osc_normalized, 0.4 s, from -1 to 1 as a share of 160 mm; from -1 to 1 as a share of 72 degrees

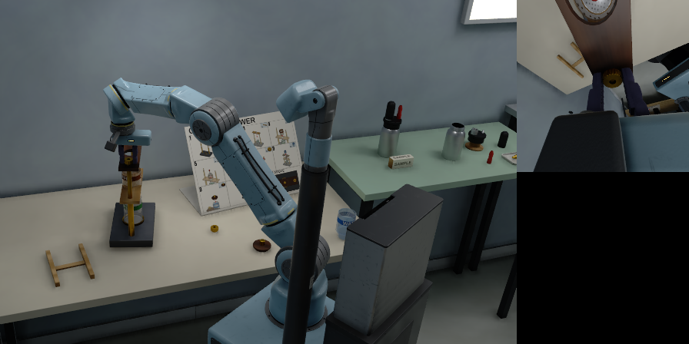R 648 84 295, 0 -1 -100, -73 -68 0, 25. Base. Camera -628 1089 1159, 54 -69 -49, -76 -64 6

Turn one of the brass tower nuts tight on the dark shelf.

[0.015, -0.062, -0.001, 0.001, -0.010, -0.674, 1.00, 0.000, 0.000, 0.000]
